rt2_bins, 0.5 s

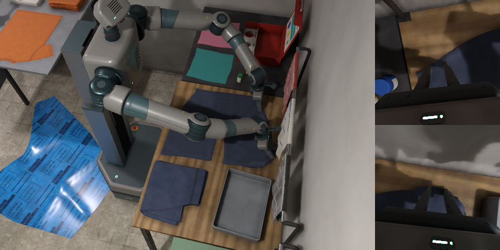R 867 -112 822, 44 0 -90, 0 -100 0, 41. L 772 174 821, 21 0 -98, 0 -100 0, 37. Base. Camera 663 -1049 2436, -14 53 -84, 97 22 -2

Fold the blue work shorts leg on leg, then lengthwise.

0 127 128 126 129 128 128 176 128 128 126 128 128 128 185 128 128 128
